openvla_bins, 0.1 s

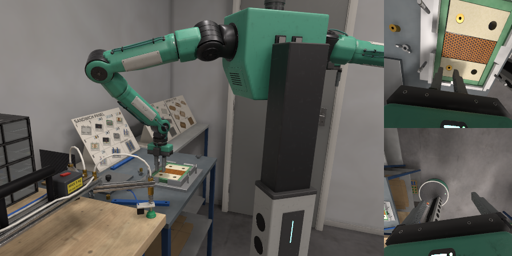R 700 -232 1404, -2 97 23, 100 4 -7, 110. L -150 192 1261, -2 98 22, 95 9 -31, 24. Base. Camera 550, 2 -97 -24

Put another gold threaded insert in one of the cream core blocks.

128 128 128 128 128 128 255 114 121 126 128 128 128 56 128 128 128
